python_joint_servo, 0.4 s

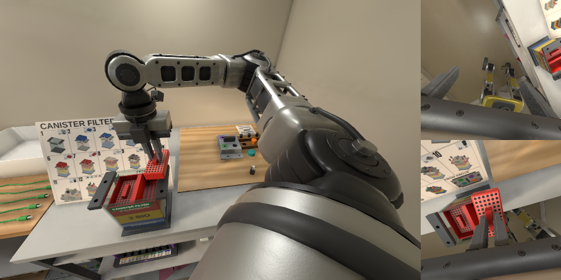R joints 103 55 -90 119 102 -96 114, 371 -204 241, 0 0 -100, -76 -65 0, 11. L joints 148 40 -115 101 134 -98 54, 362 178 417, 0 0 -100, 0 -100 0, 110. Torso joints 470. Base. Head -54 38. Camera 91 -70 506, 46 -64 -61, -81 -59 0
right.servo_j([1.803, 0.958, -1.569, 2.083, 1.782, -1.676, 1.995])
right.gripper.move(0.011)
left.servo_j([2.585, 0.698, -2.013, 1.762, 2.341, -1.708, 0.944])
left.gripper.move(0.110)
torso.move(0.470)
base.move(0.000, 0.000, 0.000)
head.move(-0.943, 0.662)

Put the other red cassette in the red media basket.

right.servo_j([1.768, 0.809, -1.570, 2.045, 1.763, -1.632, 2.015])
right.gripper.move(0.000)
left.servo_j([2.585, 0.699, -2.013, 1.763, 2.341, -1.707, 0.944])
head.move(-0.942, 0.662)
